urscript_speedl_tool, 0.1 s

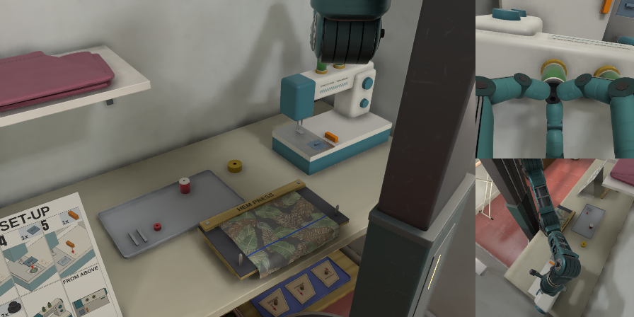R 327 456 1311, 0 100 0, -98 0 -19, 11, tips 0 -15 136, 10 6 136, -13 7 136. Base. Camera 771, -1 55 83, 100 2 0

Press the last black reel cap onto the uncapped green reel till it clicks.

speedl(in_tool([0.000, 0.000, 0.004, 0.00, 0.00, 0.00]), a=5)
rq_move(235)
set_thumb([0.000, -0.016, 0.006])
set_index([0.025, 0.010, 0.010])
set_middle([-0.025, 0.015, 0.010])
set_base([0.000, 0.000, 0.00])
